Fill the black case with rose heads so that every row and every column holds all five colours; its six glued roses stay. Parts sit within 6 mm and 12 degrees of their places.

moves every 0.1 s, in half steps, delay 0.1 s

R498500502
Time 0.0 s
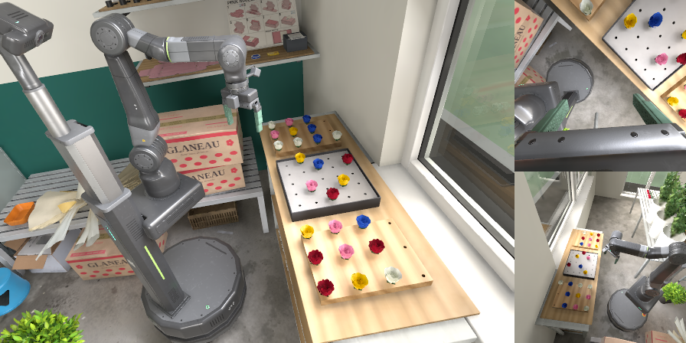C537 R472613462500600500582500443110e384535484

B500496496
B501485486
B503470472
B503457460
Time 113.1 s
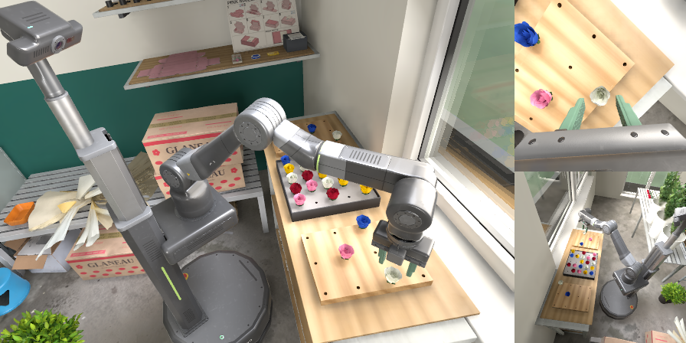C537 R561657352508599509579500439052e488580407

R498550500500500500496
R498554502
R498538502500500500497
R498526502
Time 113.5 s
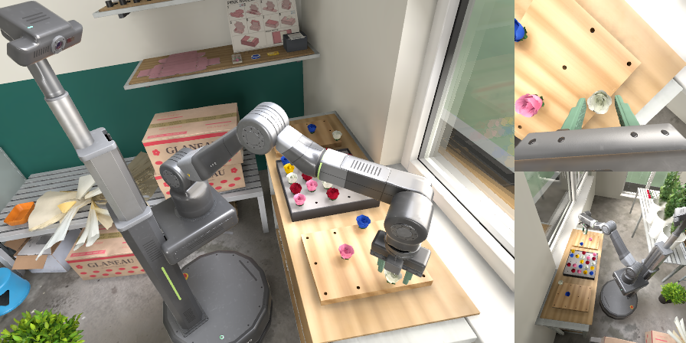C537 R561666352507599509579500439045e489583406

R498518500500500500497
R498508500
R498504502500500500497
hold
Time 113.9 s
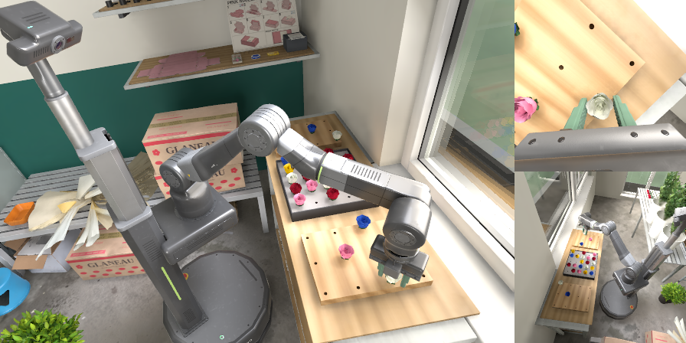C537 R561669352507599509579500439042e490584406

hold
R498478502500500500497
R498454502
R497428510
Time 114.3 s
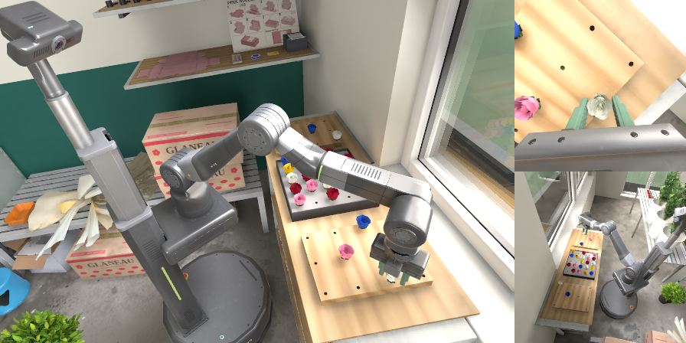C537 R561665352507599509579500439039e489582406

R494416525500500500497
R493420549
R491438573
R490458589
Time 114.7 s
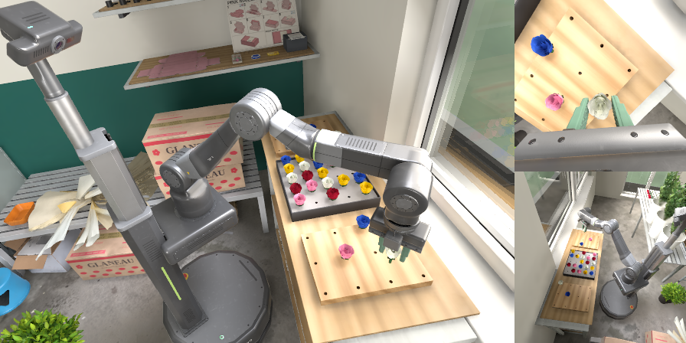C537 R561650360507599509579500439037e486575411

R487476598500500500497
R487488600500500500496
R487494602500500500508
R487498602500500500508
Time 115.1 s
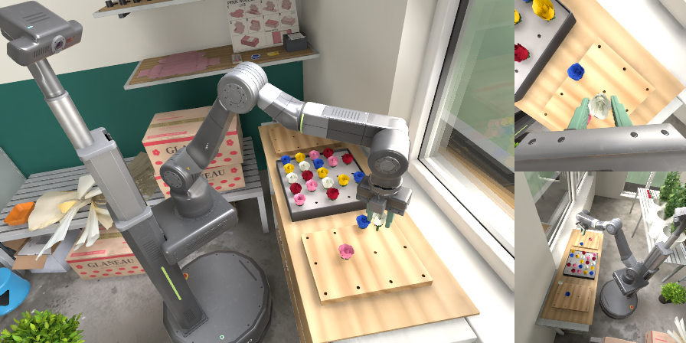C537 R558645381507599509579500439035e480563423

R487498602
R487498602
R487498600
R487502600
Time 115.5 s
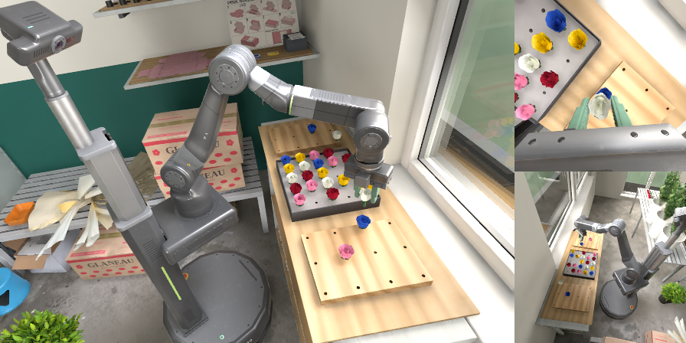C537 R556646404507599509579499439035e474555435

R487506600
R488520589
R489536575
R492542547
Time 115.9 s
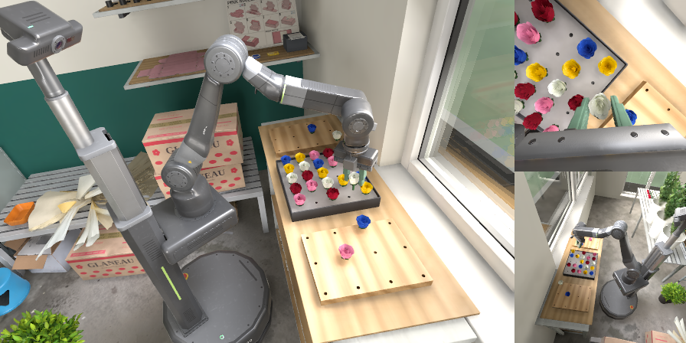C537 R554649424507599509579499439035e470551445

R496538522
R497522506
hold
hold
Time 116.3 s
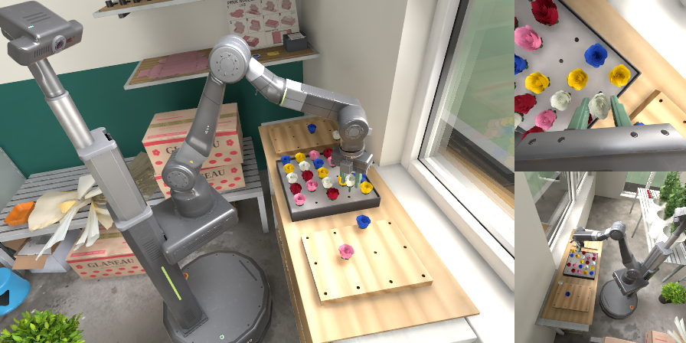C537 R553656429507599509579500439035e472552447

R498498500
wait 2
R498518500
R500538500
R500542500
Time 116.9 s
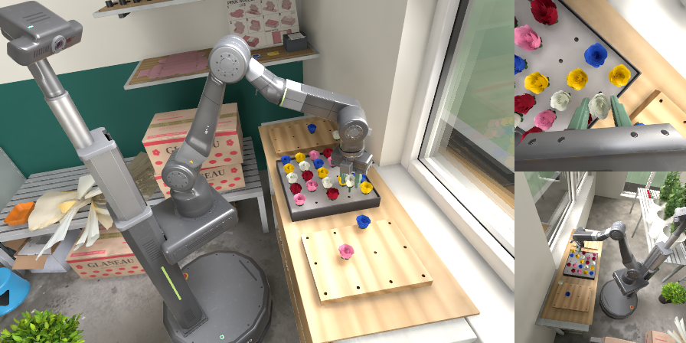C537 R553657429507599509579500439035e472552447

R498534500
R496526500
R496518500500500500517
R498508500
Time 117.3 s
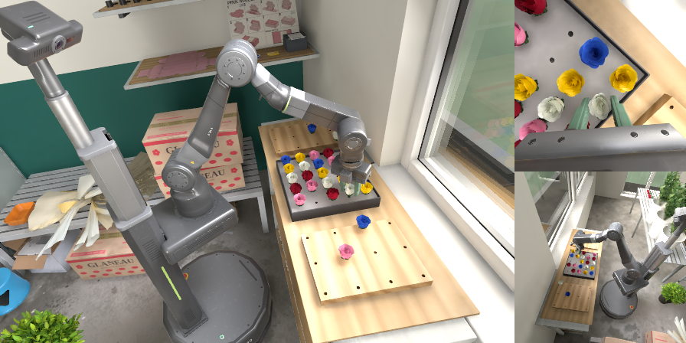C537 R554666429507599509579500439035e476555447

R498502500
hold
hold
hold
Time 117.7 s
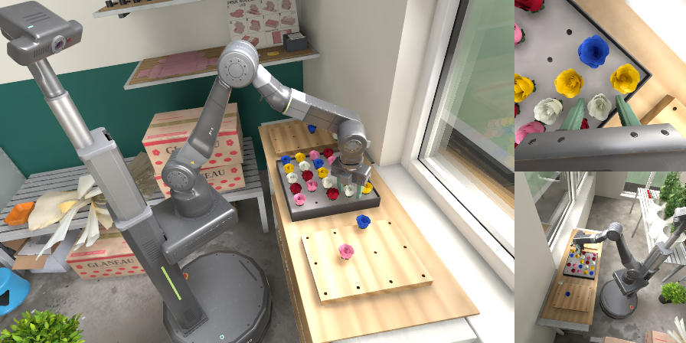C537 R554667429507599509579500439052e477556447

hold
hold
R498492502
R498464502
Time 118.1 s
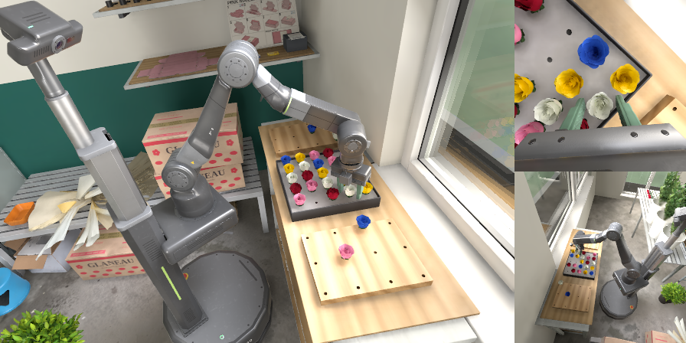C537 R554667429507599509579500439052e477556447

R498436496
R497426472
R501436446
R505460419
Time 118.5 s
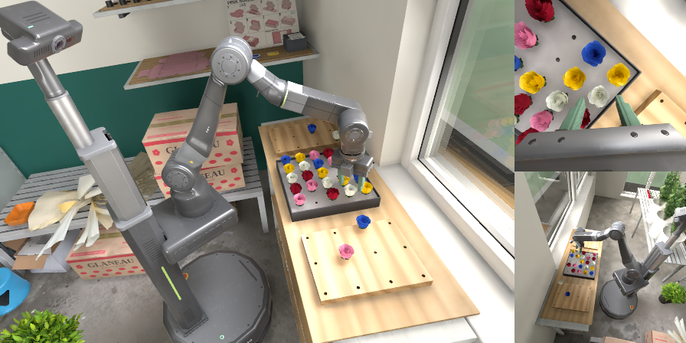C537 R554656426507599509579500439052e472552446

R505484403
R505504399
R504514409
R502526438
